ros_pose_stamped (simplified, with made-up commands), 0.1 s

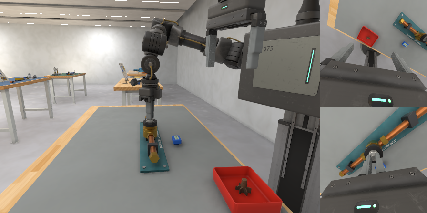R 496 -280 111, 0 0 -100, -70 -72 0, 12. L 451 80 329, 0 0 -100, 0 -100 0, 110. Base. Camera 753 389 331, -40 -88 -24, -91 41 1
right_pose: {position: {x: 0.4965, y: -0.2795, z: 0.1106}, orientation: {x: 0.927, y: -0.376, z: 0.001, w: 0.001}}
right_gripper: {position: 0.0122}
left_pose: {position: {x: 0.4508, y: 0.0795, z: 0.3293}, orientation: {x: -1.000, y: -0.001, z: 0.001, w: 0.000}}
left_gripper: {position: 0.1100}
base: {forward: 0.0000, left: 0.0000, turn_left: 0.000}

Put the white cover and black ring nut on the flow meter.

right_pose: {position: {x: 0.4966, y: -0.2796, z: 0.1065}, orientation: {x: 0.926, y: -0.376, z: 0.001, w: 0.001}}
right_gripper: {position: 0.0069}
left_pose: {position: {x: 0.4507, y: 0.0796, z: 0.3294}, orientation: {x: -1.000, y: -0.001, z: 0.000, w: 0.000}}
base: {forward: 0.0001, left: 0.0000, turn_left: 0.000}
